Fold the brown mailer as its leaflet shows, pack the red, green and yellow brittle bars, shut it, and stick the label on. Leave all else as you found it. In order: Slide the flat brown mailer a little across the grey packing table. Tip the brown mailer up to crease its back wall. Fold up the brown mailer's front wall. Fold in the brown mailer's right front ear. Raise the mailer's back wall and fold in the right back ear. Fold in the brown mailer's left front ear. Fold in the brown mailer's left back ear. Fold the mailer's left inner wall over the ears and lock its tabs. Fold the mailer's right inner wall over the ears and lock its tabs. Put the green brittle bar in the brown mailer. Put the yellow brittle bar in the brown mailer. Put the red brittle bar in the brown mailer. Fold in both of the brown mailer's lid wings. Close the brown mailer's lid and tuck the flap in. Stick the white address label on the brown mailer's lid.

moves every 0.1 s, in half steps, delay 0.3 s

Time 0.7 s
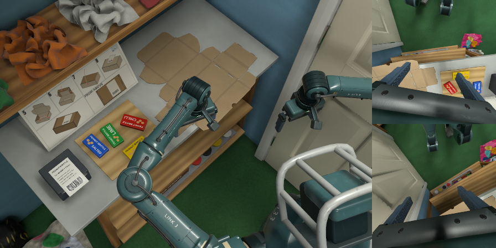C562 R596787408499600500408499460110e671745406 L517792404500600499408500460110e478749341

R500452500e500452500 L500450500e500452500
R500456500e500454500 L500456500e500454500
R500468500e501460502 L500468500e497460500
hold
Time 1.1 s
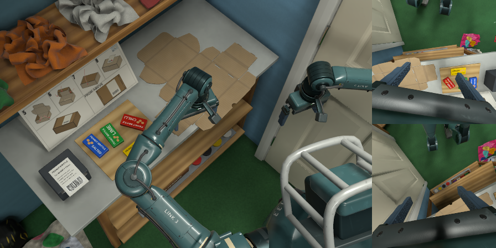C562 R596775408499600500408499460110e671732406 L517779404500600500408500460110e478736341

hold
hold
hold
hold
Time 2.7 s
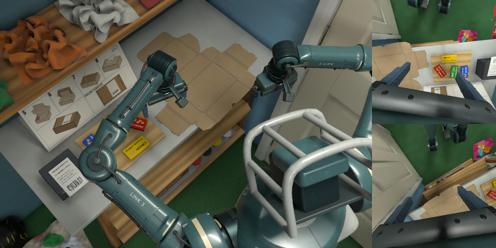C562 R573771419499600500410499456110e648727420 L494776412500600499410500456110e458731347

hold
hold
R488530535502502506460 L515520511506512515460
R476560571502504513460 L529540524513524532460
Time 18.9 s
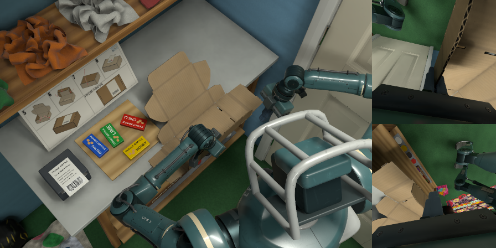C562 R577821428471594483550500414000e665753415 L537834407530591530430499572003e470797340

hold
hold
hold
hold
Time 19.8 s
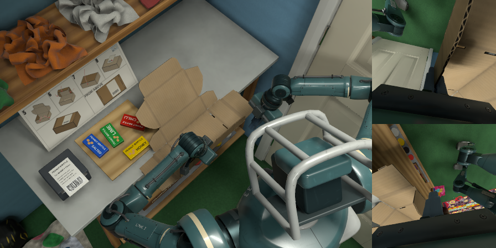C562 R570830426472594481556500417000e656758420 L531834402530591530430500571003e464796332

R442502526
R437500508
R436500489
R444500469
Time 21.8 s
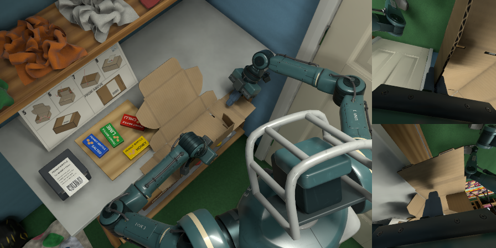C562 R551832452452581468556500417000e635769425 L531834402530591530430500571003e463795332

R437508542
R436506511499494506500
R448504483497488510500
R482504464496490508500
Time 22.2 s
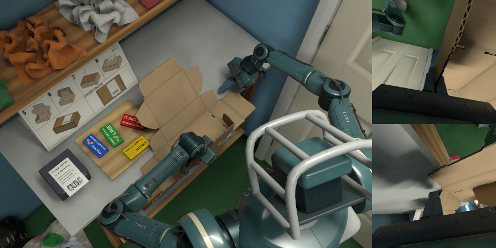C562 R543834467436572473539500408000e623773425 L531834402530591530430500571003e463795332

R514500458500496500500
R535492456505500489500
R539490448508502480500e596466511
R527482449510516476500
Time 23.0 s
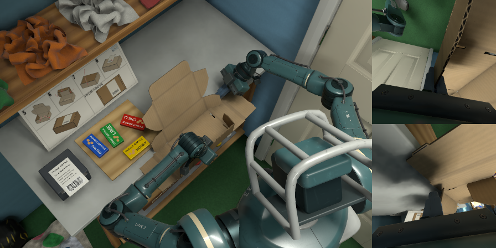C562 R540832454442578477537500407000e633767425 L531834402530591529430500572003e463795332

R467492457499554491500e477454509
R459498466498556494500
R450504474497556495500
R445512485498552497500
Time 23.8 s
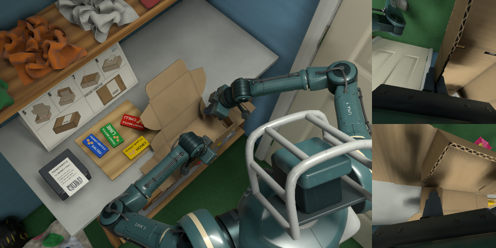C562 R527830440456588518464501407000e621755428 L531834402530591530430500571003e463795332

R540454498500498500540
R542446500503486493540
R530458504502468486540e522460499 L503502500e500500500
R530472518503454480540e512466499 L514502512e500500503
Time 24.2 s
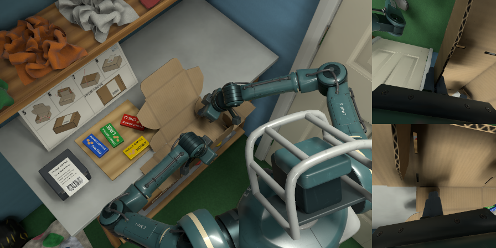C562 R527828440458588520457500410000e623754428 L531834402530591530430500571003e463795332

R541476537504446478535 L528500526e525504532
R555478554505444477500 L544500542
R564480563505442477500 L554500552
R567482568504442475500 L558500557
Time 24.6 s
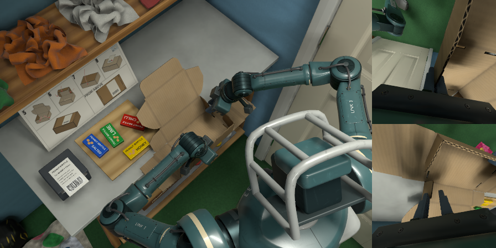C562 R533820441462591514476505403028e626748428 L532834403530591530430500571003e464795333

R567488570504442475500 L559500559
R564496570504442475500 L560500558
R561500569504444475500e477498502 L560502558
R561504572506444474500e471498501 L560500558
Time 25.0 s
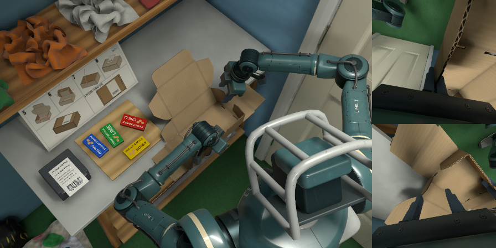C562 R548816455477597502523508403054e629746428 L544834415530591529430500571003e477796348

R557504570506446474500e464500501 L555500557
R536504561505462482500 L534500552
R507502549 L507500544
R482502540502496499500 L481500538
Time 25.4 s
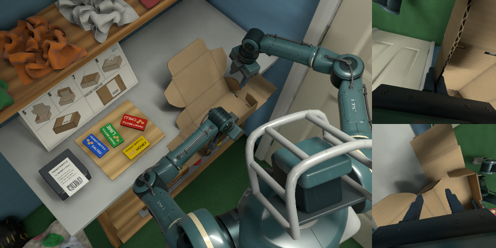C562 R561816470494600499561503420054e623746428 L557834427530591529430500571003e490794358

R469500536 L469498536
R464498535502500499500 L465500534
R465498534 L466500531
R475500523 L475500523
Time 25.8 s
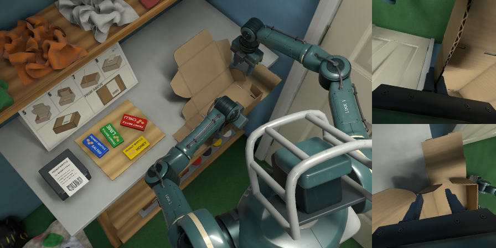C562 R562816479499600499570500428054e616748428 L558834435530591529430500572003e494792362

R490502510
hold
hold
hold
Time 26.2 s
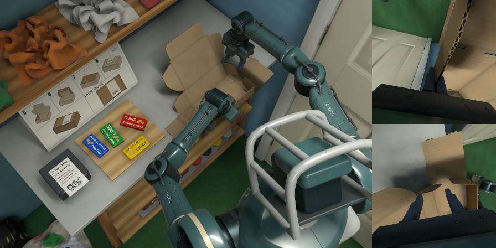C562 R555816485500600499570500429054e599752425 L552834442530591529430500572003e494789363

hold
hold
L502502499
hold
L502502499
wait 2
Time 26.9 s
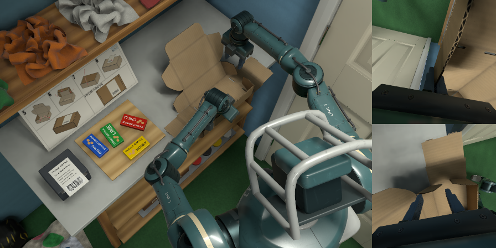C562 R556816486500600500570500428054e599752425 L551834442530591530430499571003e494789363

R500516497
R501532494
R503534493500498500500
R505522494
R512510489
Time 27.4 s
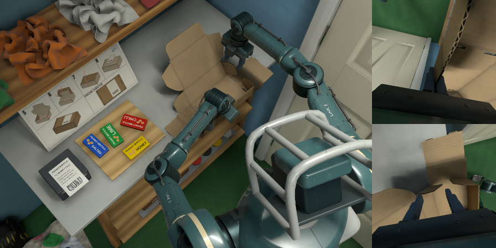C562 R556819485500600500570500428054e600754425 L552834442530591530430500572003e494789363

R516506481
R519508479e544484510
R521510478e540486508
R521514478
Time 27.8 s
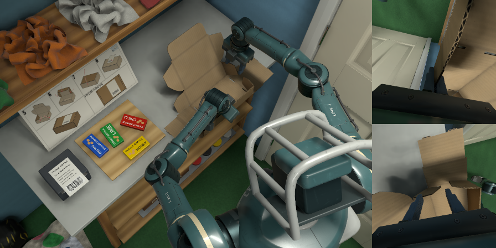C562 R558821483499600501570501429054e606754427 L552834442530591530430500572003e494789363

R521518478
R518524480
R516526484 L500502500499500498517
R511524487
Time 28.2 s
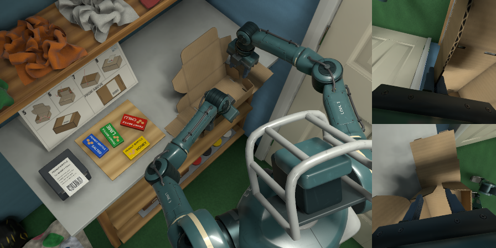C562 R562822479499600501570501429054e615751428 L552834442530591530430499571003e494789363

R507522490
hold
hold
hold
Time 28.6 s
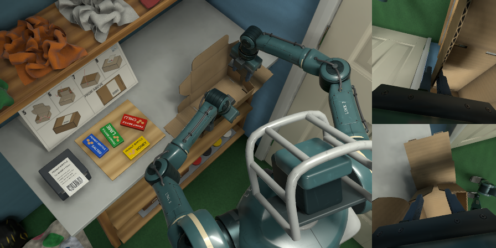C562 R563823477499600502570502429053e619751428 L552834441530591530430500572020e494790363

L498496501
R498522494 L490470493
R494522487 L480444482
R488522484497500500500 L477434475
R488524484 L477440467500498500500
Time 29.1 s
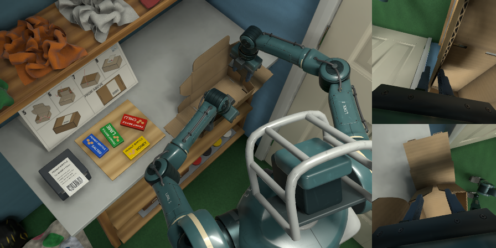C562 R563823477499600501570501429053e619751428 L552834441530591529430500571020e494790363

R490524483 L479462449497494502500
R490524483497500500503 L479488429493488505480e455506471
R490524483 L479512419493484505500
R491524484499500498507 L477528419493484505500
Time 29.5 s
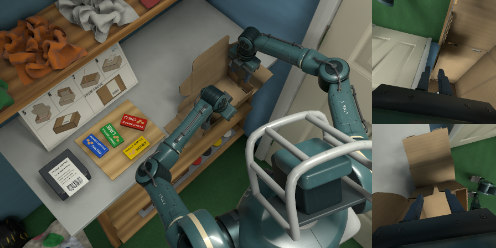C562 R561823475500600501570501429053e618751428 L547820435530591530429500571020e484787360

R492522486 L472546429492484506500
R494522487497500500509 L470558443492486506500
L479542466495492503500
hold
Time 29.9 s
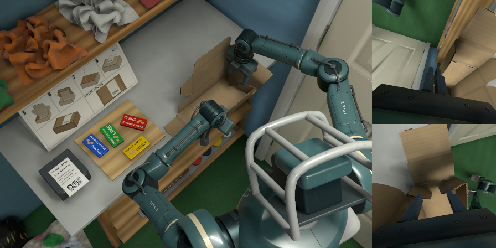C562 R559823473500600501570501429061e617751428 L542823418523593529422500562000e476792351

R502522496
L500502503
hold
hold
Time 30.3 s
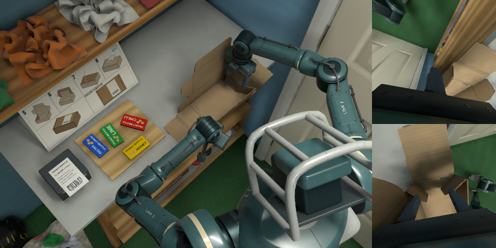C562 R558823472500600500570500428069e617751428 L538829412520594528419500558000e474794347

L501502502
hold
hold
hold
L500500503
hold
hold
R502522496 L500502503
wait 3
R502522496502498503500
R500524497505498507495 L496502505
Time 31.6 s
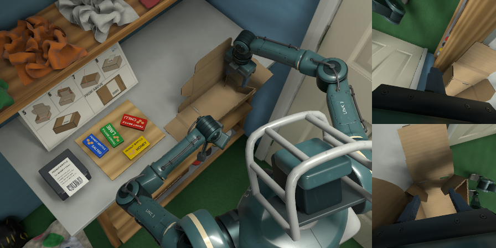C562 R558823472500600500570500428069e617751428 L538829412520594528419500558000e474794347

R499524498503498505500 L483512522
R500526500502498503500 L467524540
L459522549500502500500
L457514550
R503524498 L464504557
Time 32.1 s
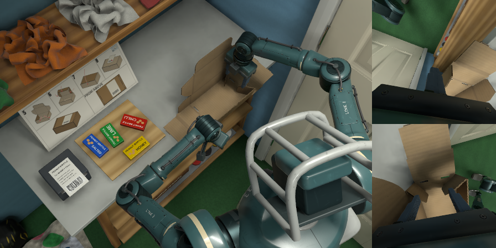C562 R558823472497600503570505429069e619751428 L536831415520594528419500558000e474794347

L478502562
L494500568
L513500564500500500500
L534500555
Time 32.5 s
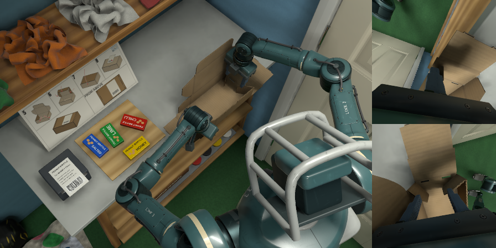C562 R557824472496600504570506429063e619751428 L528833426520594528419500559000e475791351

L548500544
L553500526
L549502514
L531502505
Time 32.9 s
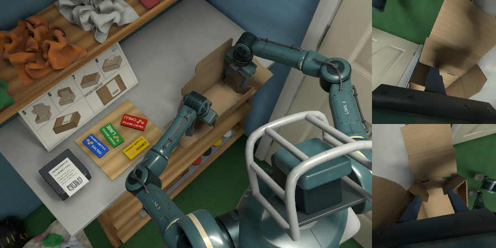C562 R557824472496600504570506429063e619751428 L532833438520594527420500559000e485788359

L506502501
L467502491
L434500483502500499500
L417500473507504493500e423508447
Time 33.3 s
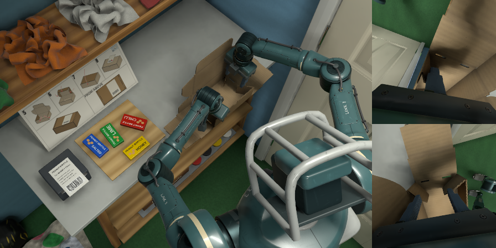C562 R557824472496600504570506429063e619751428 L540833440520594528419500559000e489788362

L415500467515510487500
L413500471522514482500
L407500483524516478500
L406502503522518479500
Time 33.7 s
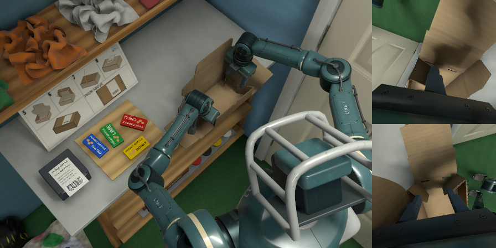C562 R557824472496600504570506429063e619751428 L527833436524592531421500561000e475790352

L409504520517516483500
L424502541510512490500
L441500559
L483498566
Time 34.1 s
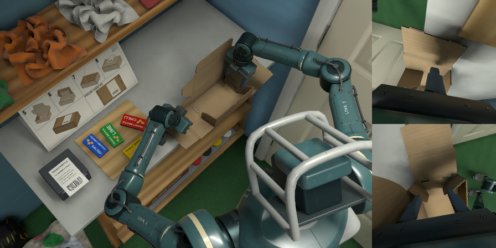C562 R557824472496600504570506429063e619751428 L508833433541581542428500570000e465792338

L516502557
L540504528500492503500
L546506499498482504500
L545510478495468503500
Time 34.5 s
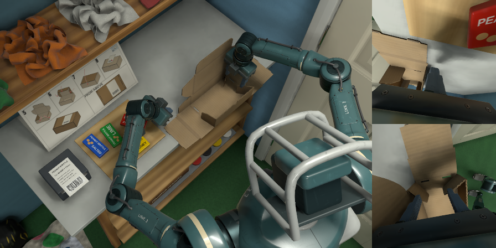C562 R557824472496600504570506429063e619751428 L499833445545579542431500573000e470789348

L544510472493456505500
L546510475491448504500
L547510484489444505500
L553510495488442504500
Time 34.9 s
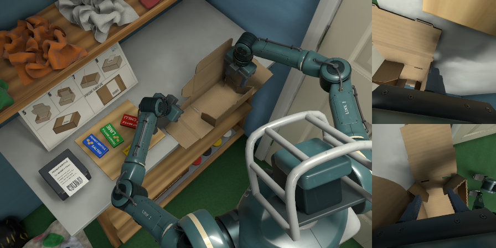C562 R557824472496600504570506429063e619751428 L508834444535581547420500560000e470792345

L552508505488444501500
L549504517490442500500
L544502528493442500500
L538500539494442499500e578490555
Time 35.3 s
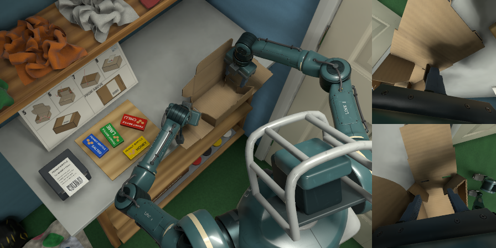C562 R557824472496600504570506429063e619751428 L518835441512585551403499524000e477796348

L529498548496444498500e579478557
L517494552496450498500
L507494549497460500500
L500496532499476498500
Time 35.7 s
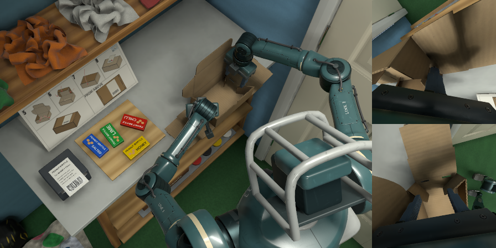C562 R557824472496600504570506429063e619751428 L525835446494587548401500488000e489796356

L499496508500492500500
L499476478
L500450456501500502540
L493438439507492503540
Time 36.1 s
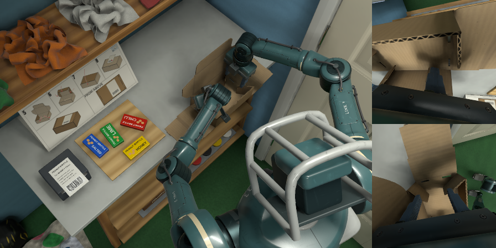C562 R557824472496600504570506429063e619751428 L528834455481588543408500460000e503790365

L482442429515484507540
L476456421517480510540
L475472412517482510539
L476492407515486511500e451530449
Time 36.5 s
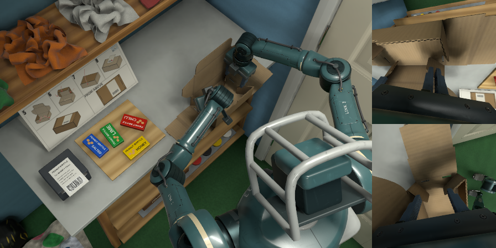C562 R557824472496600504570506429063e619751428 L527825447479587545409500458010e497792362

L479510405514492510500
L479522405511496509500
L481530403510496507500
L483540409512488499500
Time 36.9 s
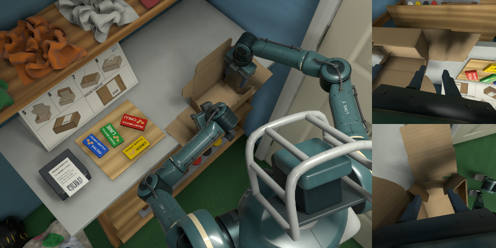C562 R557824472496600504570506429063e619751428 L522818427466578553416500446050e485800350

L485552413514482492500e475534422
L486564422515476487500
L489566432514476485500
L493544459509484491500
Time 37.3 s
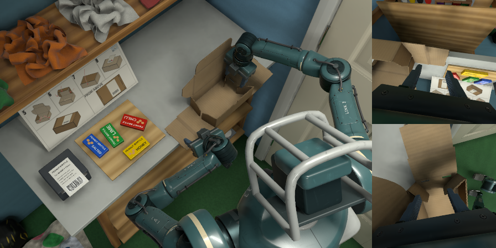C562 R557824472496600504570506429063e619751428 L518825407462572558419504441058e478808334

L497518485503494498500
L500504500
hold
hold
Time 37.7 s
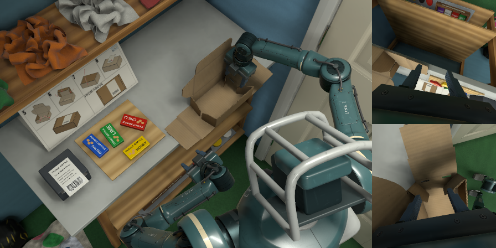C562 R557824472496600504570506429063e619751428 L516835395459570559428515432058e477812323

hold
L487524516495498503500
L473544531490498510500
L468554538486498512500
L468550535488498511500e502492520
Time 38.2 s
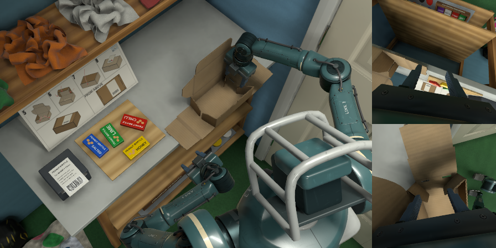C562 R557824472496600504570506429063e619751428 L516835395459570559428515432058e477812323

L474528528491498509500
L482500523493500507500
L494464516
L505438514498500501500
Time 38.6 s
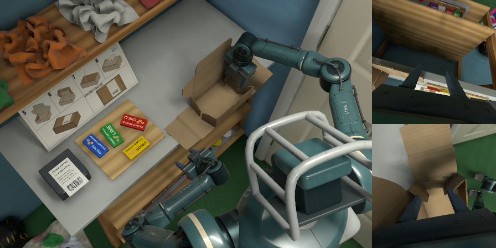C562 R557824472496600504570506429063e619751428 L510845402453571553429505430058e478811326

L515426518
L522426524
L529430531503500493500e520482549
L533432536505500489500
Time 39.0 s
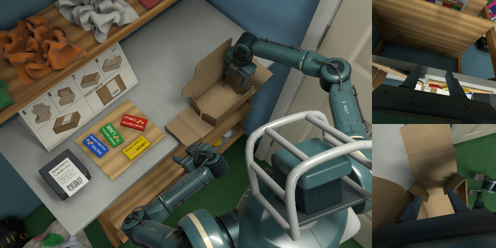C562 R557824472496600504570506429063e619751428 L509837405450571550429500430058e478809332

L533438543507500485500
L533442547506500481500
L537450552508500480500
L538456557509502481500
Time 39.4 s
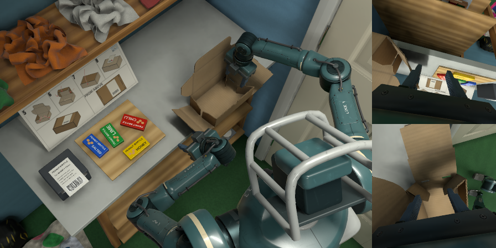C562 R557824472496600504570506429063e619751428 L515823412454572552429505430058e483806342

L532470556505502487500
L523482553
L524498552505500494500e520486525
L526512548512500489500
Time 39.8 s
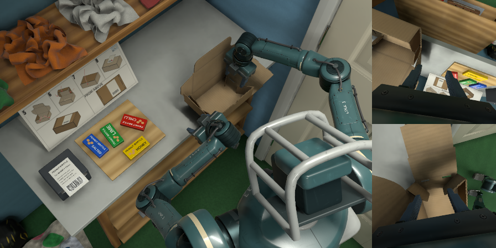C562 R557824472496600504570506429063e619751428 L522812423464575556430518431058e490803350

L522524548514500488500
L515532548512500489500
L510538549509500491500
L505540545505500494500
